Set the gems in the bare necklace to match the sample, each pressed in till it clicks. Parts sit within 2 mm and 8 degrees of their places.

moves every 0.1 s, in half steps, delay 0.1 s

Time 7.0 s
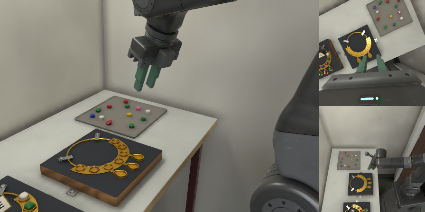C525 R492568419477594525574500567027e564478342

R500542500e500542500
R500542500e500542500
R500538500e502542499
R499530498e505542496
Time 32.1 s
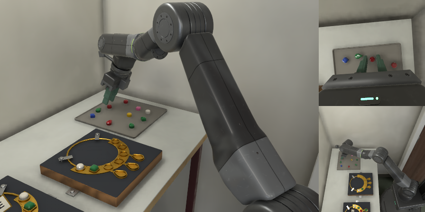C525 R457615503467593517546500589026e512528413

R501510497
R501504497
hold
hold
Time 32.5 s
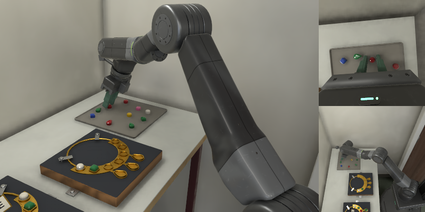C525 R456618503466593517546500589026e512529414

R501496497500500500474
hold
hold
hold
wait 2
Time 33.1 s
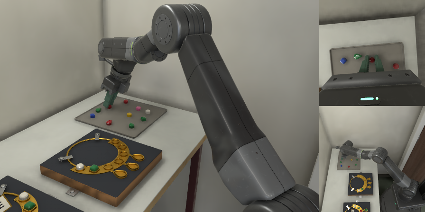C525 R456618503467593517546500589016e512529414

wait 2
R500482496
R502464490
R504452472502496499500
R507454448502494499500
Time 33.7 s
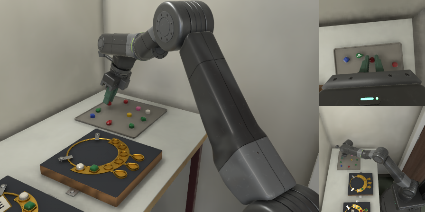C525 R457613502467593517546500589016e512527412

R511460422500492500500
R515468403500490500500
R516478391499488498500
R516488387497488499500
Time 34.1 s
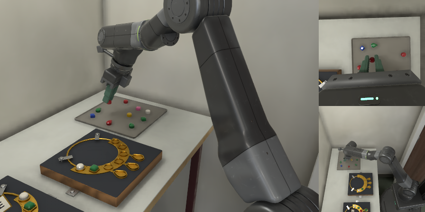C525 R460605481466593515538499592016e519512396

R516496387498488501500
R516498387500488500500
R516498387500488500500
R517498389499488498500
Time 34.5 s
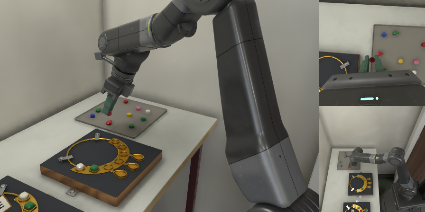C525 R463605459464593512531499595016e524504385

R517500389499488498500
R514500388498486501500
R514498388498486501500
R517498389500488500500
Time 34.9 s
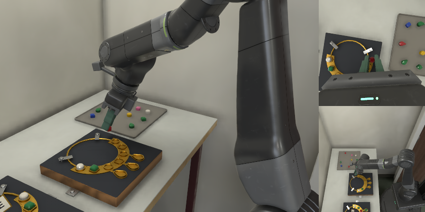C525 R466605432463593508520500598016e534496367

R517502389500488500500
R516506391498488501500
R514510406497490499500
R511514422499492498500
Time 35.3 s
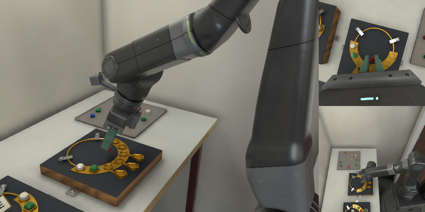C525 R470606409463593505512500599016e543493356

R506514451500494500500
R504508476
R502504490
hold
